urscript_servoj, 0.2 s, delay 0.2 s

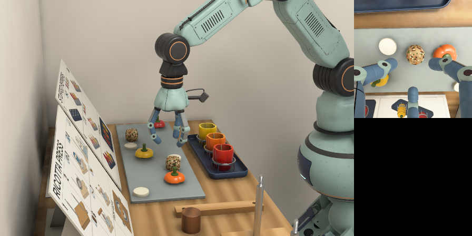R joints -23 28 88 -4 56 -45, 484 214 103, -1 1 -100, 35 94 0, 55, tips 0 -35 147, 31 17 147, -31 18 147. Torso joints 253. Camera 482 1495 616, -1 -94 -33, -100 0 2
servoj([-0.4072, 0.4846, 1.5398, -0.0645, 0.9780, -0.7780])
rq_move(157)
set_thumb([0.000, -0.035, 0.147])
set_index([0.031, 0.017, 0.147])
set_middle([-0.031, 0.018, 0.147])
set_torso([0.253])

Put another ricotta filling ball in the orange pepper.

servoj([-0.4122, 0.4994, 1.5665, -0.0690, 0.9328, -0.7686])
rq_move(163)
set_thumb([0.000, -0.032, 0.146])
set_index([0.028, 0.016, 0.146])
set_middle([-0.028, 0.016, 0.146])
